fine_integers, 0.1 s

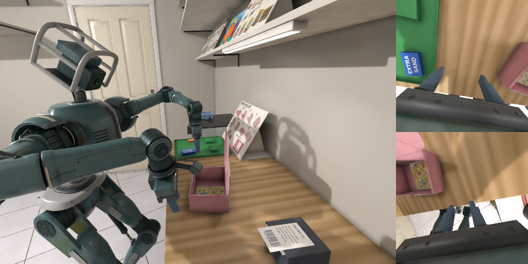R 445 -243 141, 8 29 -95, 19 -94 -27, 35. L 435 252 109, 0 0 -100, 24 -97 0, 81. Base. Camera 591 -708 500, -14 94 -30, 99 14 -5
44505,-24277,14147,-28393,-2497,-1493,3464,43489,25177,10942,31166,3756,13,8144,0,0,0

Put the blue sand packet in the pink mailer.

44494,-24266,14170,-28407,-2498,-1498,3464,40203,31025,10442,31106,4717,-69,8144,-3,5,0
